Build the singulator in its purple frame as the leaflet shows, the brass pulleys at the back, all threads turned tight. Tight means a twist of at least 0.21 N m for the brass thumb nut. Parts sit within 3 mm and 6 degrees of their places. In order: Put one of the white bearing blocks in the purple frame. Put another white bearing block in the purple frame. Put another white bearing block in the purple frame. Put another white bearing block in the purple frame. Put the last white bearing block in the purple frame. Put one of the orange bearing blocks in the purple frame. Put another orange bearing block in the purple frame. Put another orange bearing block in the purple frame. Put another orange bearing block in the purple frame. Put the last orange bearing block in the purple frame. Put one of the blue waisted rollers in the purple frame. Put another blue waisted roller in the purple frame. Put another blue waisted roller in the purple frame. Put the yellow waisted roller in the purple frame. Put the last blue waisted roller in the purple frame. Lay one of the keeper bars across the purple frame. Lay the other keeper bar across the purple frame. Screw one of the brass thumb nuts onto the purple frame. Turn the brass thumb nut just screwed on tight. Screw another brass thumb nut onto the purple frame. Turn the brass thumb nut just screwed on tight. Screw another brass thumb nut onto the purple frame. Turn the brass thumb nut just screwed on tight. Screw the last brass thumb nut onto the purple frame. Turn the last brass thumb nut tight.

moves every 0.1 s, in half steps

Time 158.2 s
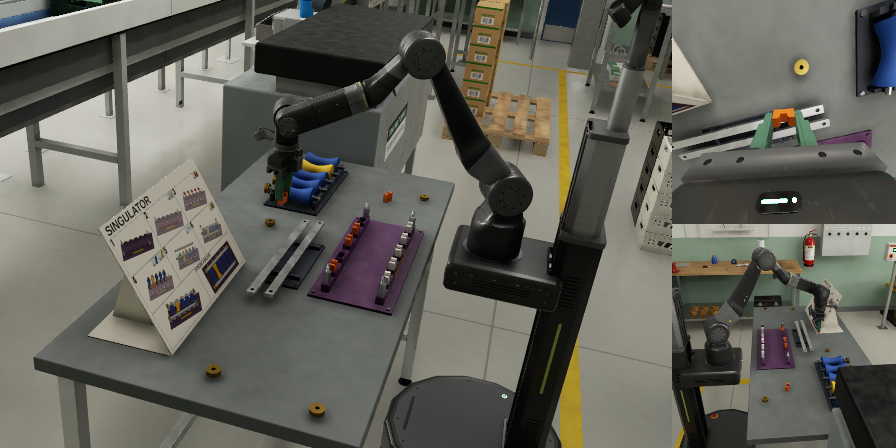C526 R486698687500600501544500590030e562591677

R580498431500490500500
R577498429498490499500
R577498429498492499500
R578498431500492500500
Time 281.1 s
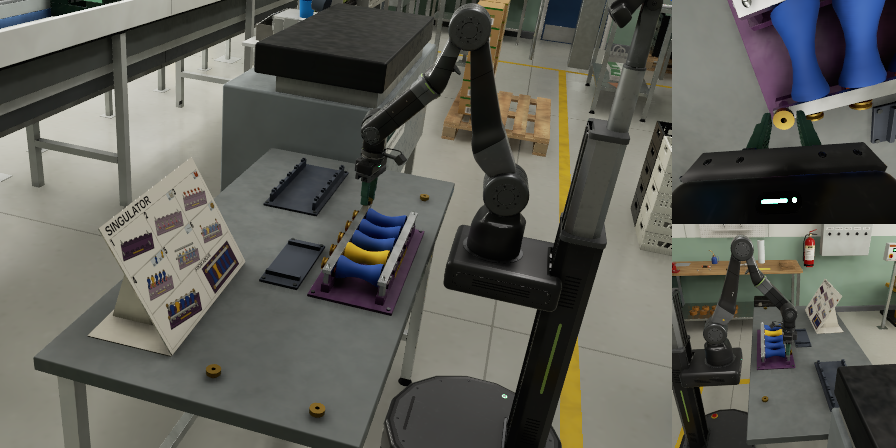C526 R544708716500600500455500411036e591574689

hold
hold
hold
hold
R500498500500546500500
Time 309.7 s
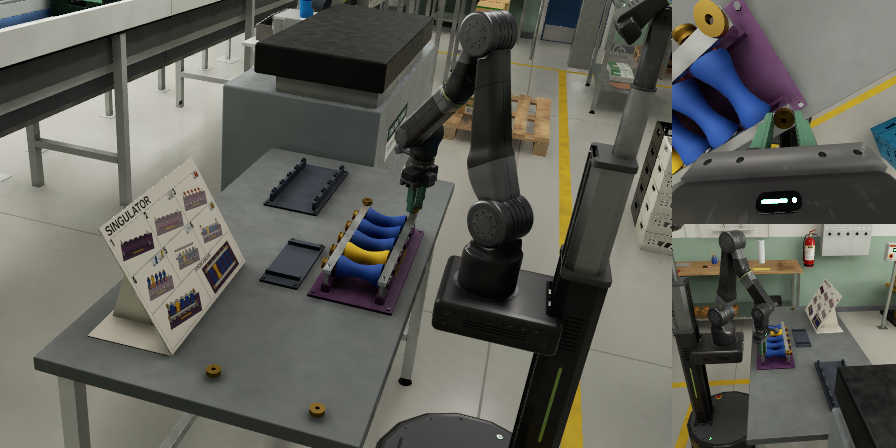C526 R576707707500600501577499564029e595572658

R499502498498600501500
R499502498501602502500
R499502498501602502500
R499502498501600502500
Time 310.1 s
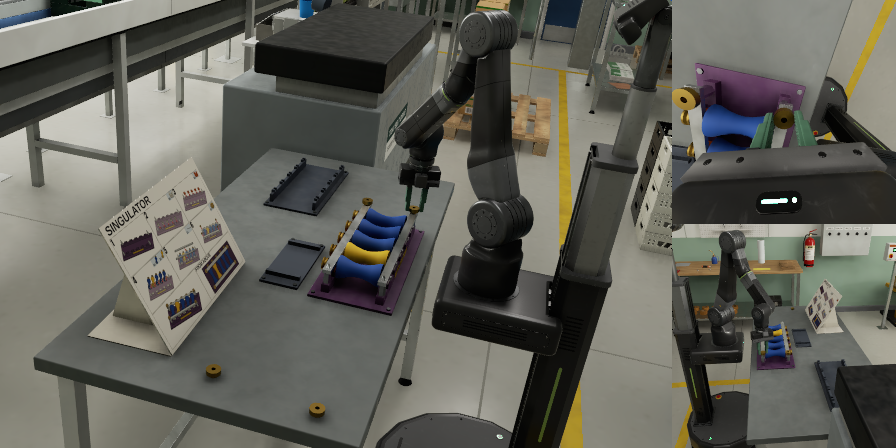C526 R576707707500600501600500502029e595572658

R499500498498600501500
R499500498498602501500
R499502498501602502500
R500502500500600500500
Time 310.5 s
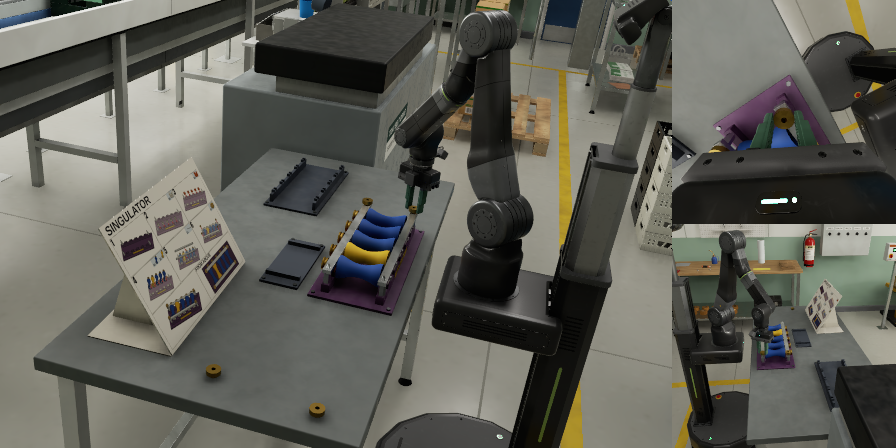C526 R576708707500600500565500424029e595572658

R500500500500600500500
R499500498502602499500
R499500498500602500500
R499500498501600502500
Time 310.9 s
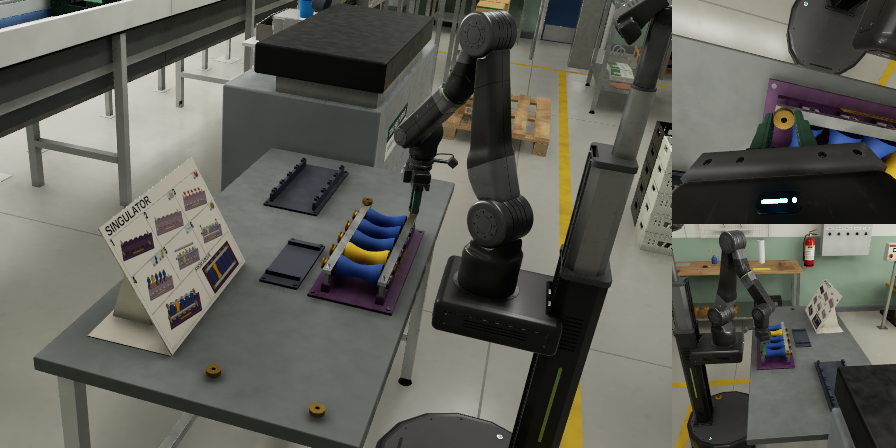C526 R576708707500600500503500400029e595572658

R501500498502600501500
R501502498500594500510
R501502498500558500507
R501502498500520500500
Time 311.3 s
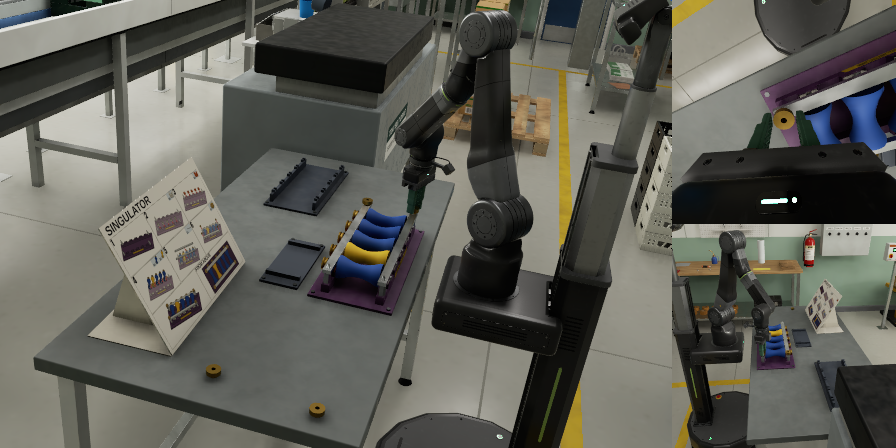C526 R576708706500600500442500418038e595572658

hold
R500498500500492500500
R500498500500454500500
R499498498502414499500
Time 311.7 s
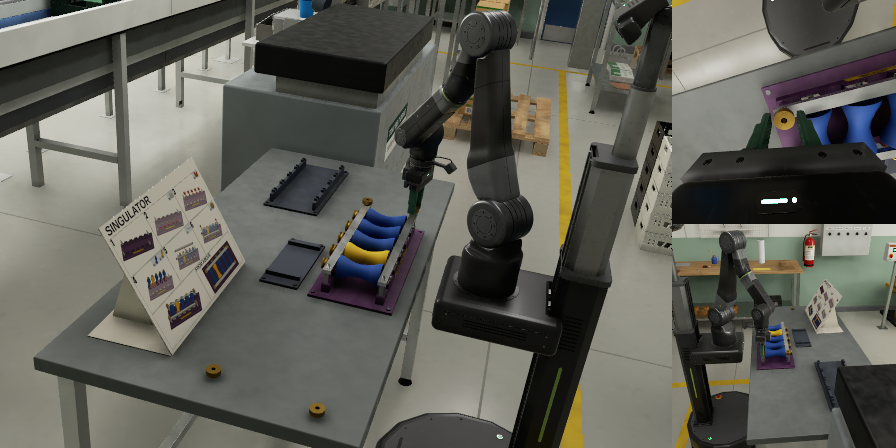C526 R576708707500600500463500407036e595572659

R499500498502396499500
R499500498500392500500
R502500499499392498500
R502498499500394500500
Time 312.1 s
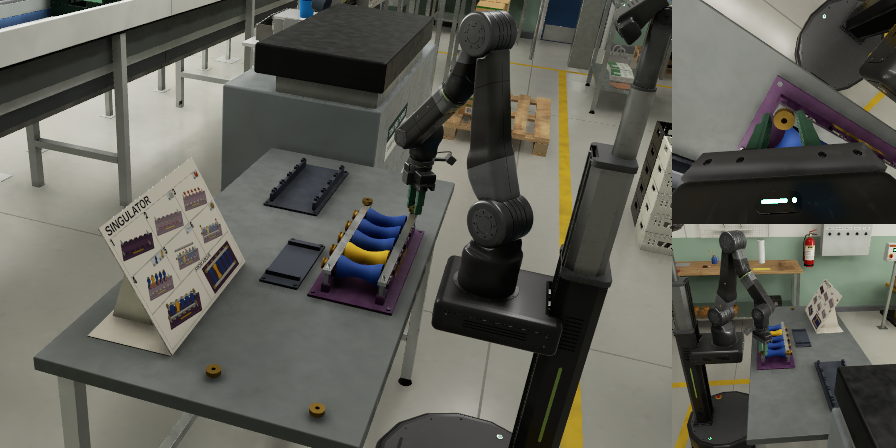C526 R576708707500600501544500410036e595572659

R499498498500394500500
R499500498500394500500
R499500498500394500500
R502500499500394500500
